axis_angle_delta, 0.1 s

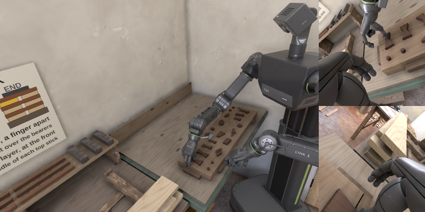R 601 10 82, 4 3 -100, 81 59 5, 48, tips 13 10 104, 20 71 105, 5 71 105, -8 33 56, -18 33 50. L 456 175 157, 4 -3 -100, -82 57 -5, 50, tips 13 -8 104, 20 -70 105, 6 -71 106, -8 -34 55, -18 -33 50. Base. Camera 884 708 837, -18 -86 -47, -96 27 -11

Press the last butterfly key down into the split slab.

right position: 0.1 -0.1 -1.6; rotation: 0.47 -0.88 -0.05 1.1; gripper: 3.4; thumb: -0.1 0.4 0.0; index: 0.0 0.0 0.0; middle: 0.0 0.0 0.0; ring: 0.0 0.0 0.0; little: 0.0 0.0 0.0
left position: 0.2 0.0 -0.1; rotation: 0.08 1.00 -0.01 0.2; gripper: 5.0; thumb: -0.1 -0.1 0.0; index: 0.0 0.0 0.0; middle: 0.0 0.1 0.0; ring: 0.0 0.0 0.0; little: 0.0 0.0 0.0
base: 0.0 0.0 0.0
